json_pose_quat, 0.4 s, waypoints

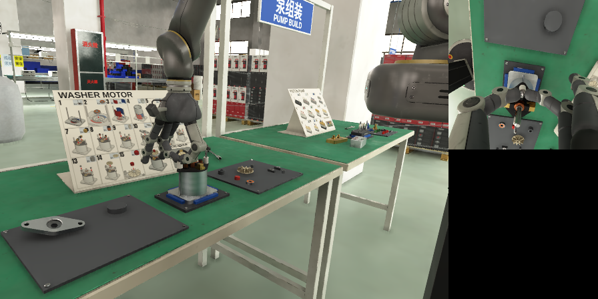R 575 41 105, -2 1 -100, 98 -22 -3, 5, tips 0 -16 158, 30 98 176, 0 12 160, -30 96 176. Base. Camera 184 688 328, 37 -90 -24, -92 -39 5
{"arm": {"position": [0.575, 0.041, 0.105], "rotation": [0.010, -0.780, -0.625, 0.008], "gripper": 0.005, "thumb": [0.000, -0.016, 0.158], "index": [0.030, 0.098, 0.176], "middle": [0.000, 0.012, 0.160], "ring": [-0.030, 0.096, 0.176]}, "base": [0.000, 0.000, 0.000]}

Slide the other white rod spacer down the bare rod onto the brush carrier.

{"arm": {"position": [0.575, 0.042, 0.099], "gripper": 0.000, "thumb": [0.000, -0.008, 0.153], "middle": [0.000, 0.000, 0.153], "ring": [-0.030, 0.095, 0.176]}}
